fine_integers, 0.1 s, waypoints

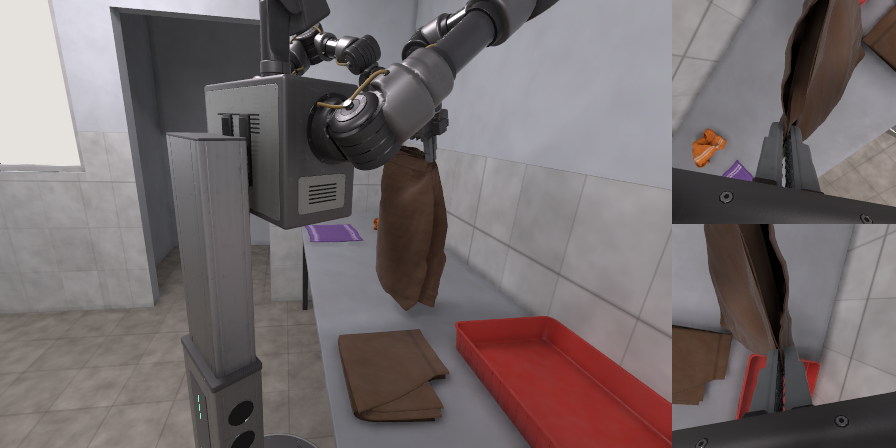R 476 -135 555, 40 6 -91, 92 -7 40, 4. L 484 15 568, 40 -11 -91, -91 4 -40, 5. Base. Camera -345 -656 638, 64 71 -30, 75 -66 4
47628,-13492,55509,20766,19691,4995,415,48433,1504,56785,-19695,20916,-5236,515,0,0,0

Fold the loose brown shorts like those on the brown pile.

49730,-13560,55500,21054,19617,4707,0,50372,1480,56793,-19748,21201,-5006,0,-6,0,3
